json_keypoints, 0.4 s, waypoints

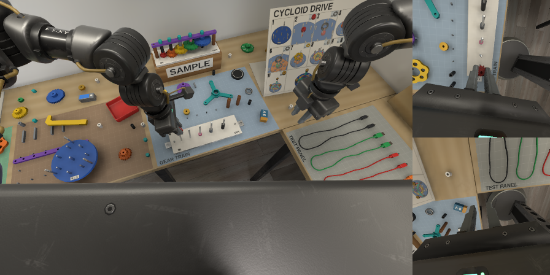R 420 -300 121, 0 0 -100, -92 -40 0, 24. L 388 85 101, 4 -25 -97, -99 -16 0, 15. Base. Camera 111 -1 630, 42 0 -91, -1 -100 0
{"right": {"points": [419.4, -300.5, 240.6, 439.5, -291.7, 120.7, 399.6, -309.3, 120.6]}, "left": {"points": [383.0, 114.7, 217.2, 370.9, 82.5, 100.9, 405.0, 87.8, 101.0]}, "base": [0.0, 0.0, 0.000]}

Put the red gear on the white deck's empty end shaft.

{"right": {"points": [419.5, -300.3, 240.7, 439.5, -291.6, 120.7, 399.7, -309.1, 120.7]}, "left": {"points": [383.4, 115.1, 204.7, 378.4, 84.0, 88.5, 398.1, 87.1, 88.5]}}
